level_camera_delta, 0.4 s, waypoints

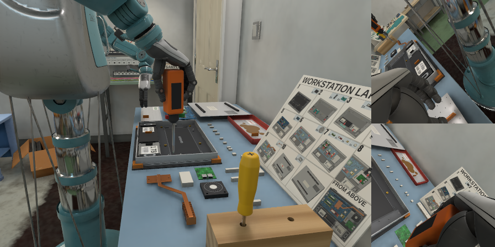R -30 121 617, 2 100 0, 91 -2 42, 36, tips 14 19 124, 20 70 125, 4 71 125. L -195 265 1155, -2 99 10, -16 -10 98, 24, tips 15 -27 124, 24 -67 125, 7 -66 125. Base. Camera 348, 0 30 95, 100 0 0

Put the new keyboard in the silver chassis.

R500499500500500500485t503529492i499480494m499490496 L505555497501501500501t500500500i500500500m500500500
